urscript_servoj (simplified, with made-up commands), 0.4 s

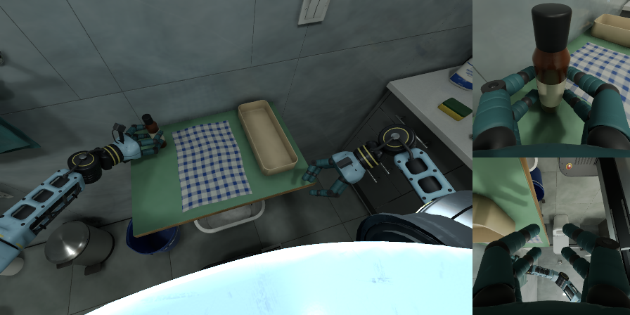R joints -35 39 28 118 -88 94 2, 280 -292 927, 0 71 -71, -100 1 1, 28, tips 19 -22 131, 19 22 131, -19 22 131, -19 -22 131. L joints 34 46 -58 81 -50 20 -171, 595 136 917, 60 -71 -36, -77 -64 0, 32, tips 19 24 131, 19 -24 131, -19 -24 131, -19 24 131. Torso joints 775. Base. Camera 118 -19 1460, 50 -14 -86, -27 -96 0
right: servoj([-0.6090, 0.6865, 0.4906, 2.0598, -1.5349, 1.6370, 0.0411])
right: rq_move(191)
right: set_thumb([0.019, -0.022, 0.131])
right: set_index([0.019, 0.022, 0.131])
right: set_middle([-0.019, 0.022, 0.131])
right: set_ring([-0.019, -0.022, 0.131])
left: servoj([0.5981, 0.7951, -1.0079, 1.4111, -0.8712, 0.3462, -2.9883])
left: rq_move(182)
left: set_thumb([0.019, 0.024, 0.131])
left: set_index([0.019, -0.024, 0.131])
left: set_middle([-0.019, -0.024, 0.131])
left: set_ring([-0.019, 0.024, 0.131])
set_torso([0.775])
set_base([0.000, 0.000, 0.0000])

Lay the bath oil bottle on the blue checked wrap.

right: set_thumb([0.019, -0.022, 0.130])
left: servoj([0.6113, 0.8093, -1.0207, 1.4297, -0.8773, 0.3382, -2.9651])
left: rq_move(223)
left: set_thumb([0.019, 0.006, 0.124])
left: set_index([0.019, 0.004, 0.119])
left: set_middle([-0.019, 0.004, 0.119])
left: set_ring([-0.019, -0.003, 0.119])
set_base([0.000, 0.000, -0.0003])
